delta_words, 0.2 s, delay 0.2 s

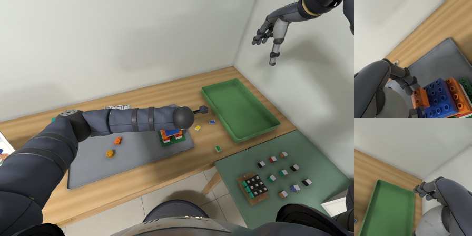R 266 232 428, 0 100 0, -7 0 100, 96, tips 15 -12 123, 21 106 124, 4 106 125, -13 107 122, -28 104 102. L -42 542 367, -14 99 2, 44 8 -89, 25, tips 14 -25 124, 24 -65 126, 6 -65 124, -10 -43 56, -22 -42 51. Camera 665, 0 81 59, 100 0 0

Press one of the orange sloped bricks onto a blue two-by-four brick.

R right 0 tipaway 0 L down 11 away 1 tipnear 1 cw 1 tipleft 1 close 15t502482496i498514496m500505498r500500500l500500500
